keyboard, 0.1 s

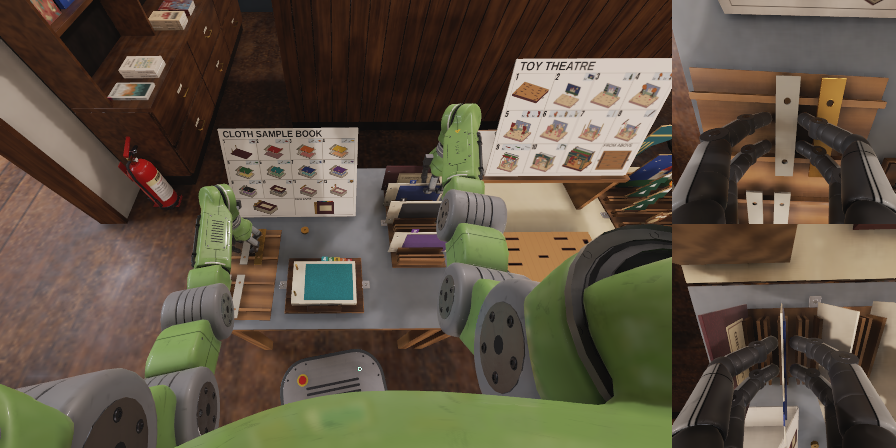R 304 719 557, 0 100 0, 1 0 -100, 12, tips 19 -14 147, 18 14 147, -18 14 146, -18 -14 147. L -296 829 398, 0 100 0, 100 0 1, 28, tips 18 22 147, 18 -21 146, -18 -22 146, -18 22 146. Base. Head -10 60. Camera 1648, 0 87 50, 100 0 0

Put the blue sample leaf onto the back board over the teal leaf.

R> x10 L> r1 x9
